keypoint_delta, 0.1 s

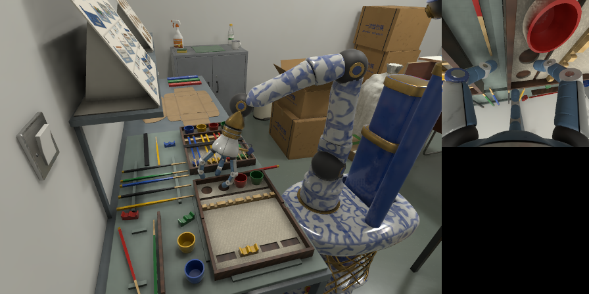R -20 520 623, -32 91 -27, -17 -34 -92, 70, tips 0 -43 145, 37 21 145, -37 21 146. Base. Camera 569, 0 54 84, 100 0 0

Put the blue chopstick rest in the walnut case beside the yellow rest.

R499497501500499495499502504t500503497i498498497m503498497 B500500500
